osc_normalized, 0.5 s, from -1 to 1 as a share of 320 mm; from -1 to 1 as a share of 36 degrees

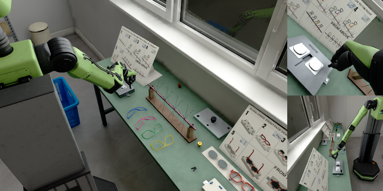R 450 -556 83, 1 -1 -100, 41 -91 1, 1, tips 15 37 124, 24 51 125, 6 55 125, -10 43 56. Base. Camera -734 -148 1151, 66 -28 -69, -42 -91 -3

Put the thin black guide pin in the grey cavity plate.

[0.002, -0.001, -0.005, -0.033, -0.017, 0.083, 0.99, 0.000, 0.000, 0.000, 0.000, 0.000, 0.000, -0.002, 0.000, 0.003, 0.000, 0.000, 0.000, 0.000, 0.000, 0.000]
